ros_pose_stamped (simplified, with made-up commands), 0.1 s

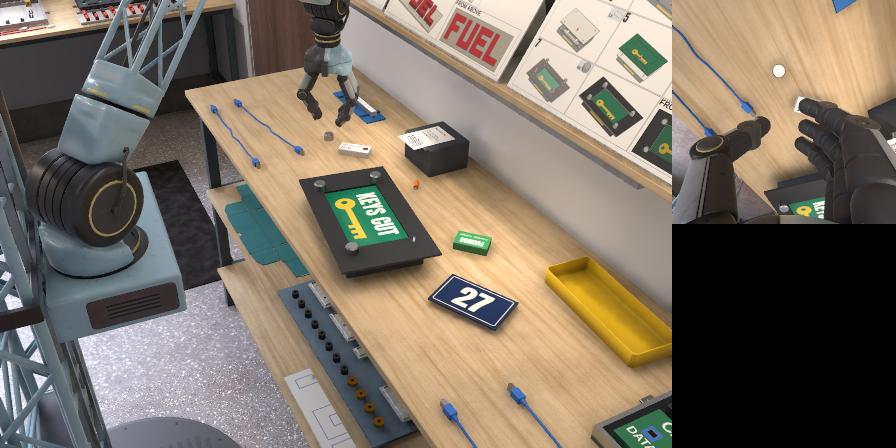R 644 447 112, 0 1 -100, 88 -48 0, 38, tips 0 -31 175, 30 28 178, 0 30 178, -30 28 178. Camera 99 -1019 869, 29 77 -57, 93 -37 -2
pose: {position: {x: 0.6445, y: 0.4473, z: 0.1116}, orientation: {x: -0.860, y: -0.509, z: -0.005, w: 0.005}}
gripper: {position: 0.0376}
thumb: {thumb_x: 0.0000, thumb_y: -0.0306, thumb_z: 0.1752}
index: {index_x: 0.0303, index_y: 0.0275, index_z: 0.1780}
middle: {middle_x: 0.0000, middle_y: 0.0303, middle_z: 0.1776}
ring: {ring_x: -0.0303, ring_y: 0.0277, ring_z: 0.1783}

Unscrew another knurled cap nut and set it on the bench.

pose: {position: {x: 0.6255, y: 0.3871, z: 0.1118}, orientation: {x: -0.921, y: -0.390, z: 0.000, w: 0.003}}
gripper: {position: 0.0391}
thumb: {thumb_x: 0.0000, thumb_y: -0.0323, thumb_z: 0.1755}
index: {index_x: 0.0303, index_y: 0.0279, index_z: 0.1780}
middle: {middle_x: 0.0000, middle_y: 0.0299, middle_z: 0.1776}
ring: {ring_x: -0.0303, ring_y: 0.0287, ring_z: 0.1774}
